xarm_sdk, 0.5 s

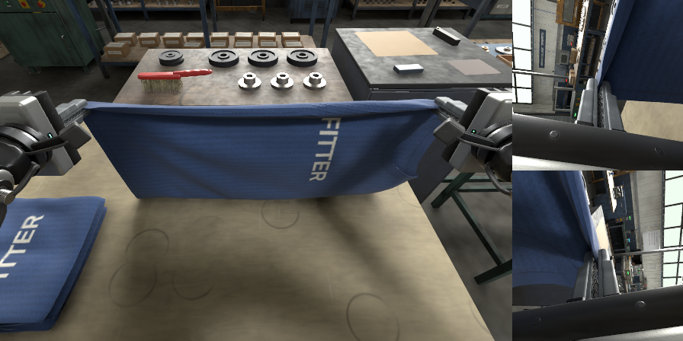R 481 -324 1103, 98 -1 -21, 21 0 98, 4. L 475 306 1102, 98 0 -21, -21 0 -98, 3. Base. Head 0 49. Camera 119 0 1346, 66 0 -75, 0 -100 0
right.set_servo_cartesian([480.8, -324.4, 1103.1, 102.2, 0.0, 89.5])
right.set_gripper_position(32)
left.set_servo_cartesian([475.3, 306.1, 1102.2, -102.0, -0.1, -89.9])
left.set_gripper_position(27)
base.move(0.0, 0.0, 0.0)
head.move(0.0, 48.7)

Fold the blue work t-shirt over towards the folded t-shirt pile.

right.set_servo_cartesian([480.8, -324.5, 1103.7, 102.0, -0.1, 89.5])
right.set_gripper_position(15)
left.set_servo_cartesian([475.4, 306.1, 1102.9, -101.8, -0.1, -89.8])
left.set_gripper_position(11)
base.move(-20.8, 0.0, 0.0)
